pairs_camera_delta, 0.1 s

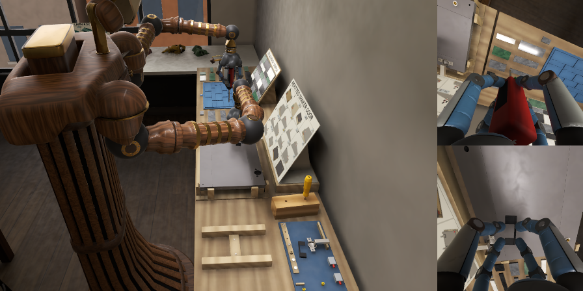R 107 -39 1755, 0 83 56, -63 -43 64, 38, tips 0 -28 179, 29 0 178, 1 29 178, -29 -1 179. L 64 -365 1958, -1 82 57, -93 -23 30, 35, tips 0 30 176, 27 -2 176, -1 -25 176, -27 1 176. Base. Camera 1097, -1 -82 -57

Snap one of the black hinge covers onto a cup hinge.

R: position x=+7 y=-27 z=+35 rotation rx=+0.8 ry=-5.2 rz=-4.0 grip=-2 thumb thumb_x=+0 thumb_y=+0 thumb_z=+0 index index_x=+0 index_y=+0 index_z=+0 middle middle_x=-1 middle_y=-1 middle_z=+0 ring ring_x=+2 ring_y=+1 ring_z=+0 | L: position x=+0 y=-1 z=-1 grip=-15 thumb thumb_x=+0 thumb_y=-24 thumb_z=-14 index index_x=-33 index_y=+1 index_z=-21 middle middle_x=+2 middle_y=+30 middle_z=-19 ring ring_x=+33 ring_y=+1 ring_z=-21 | base forward=+0 left=+0 turn_left=+0.0
